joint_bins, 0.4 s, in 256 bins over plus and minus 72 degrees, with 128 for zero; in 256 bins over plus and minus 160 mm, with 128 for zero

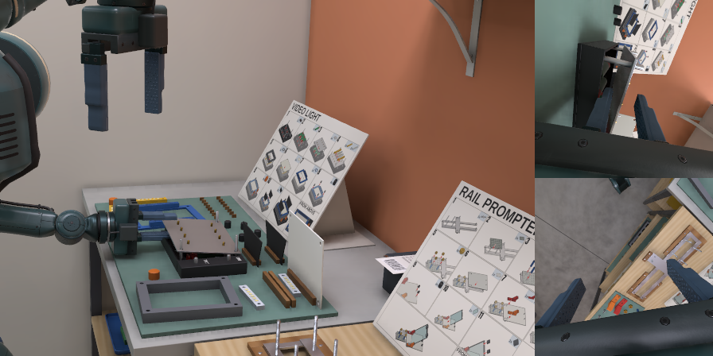R joints 143 59 -103 109 -53 112 -100, 333 -270 444, 0 0 -100, 43 90 0, 110. L joints -42 9 15 119 53 9 -125, 348 387 66, 97 26 -5, 5 1 100, 30. Torso joints 436. Base. Camera 431 -1147 620, 8 96 -28, 100 -7 4

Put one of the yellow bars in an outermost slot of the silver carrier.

128 128 128 128 128 128 128 255 121 129 126 131 127 133 130 70 128 128 128 128
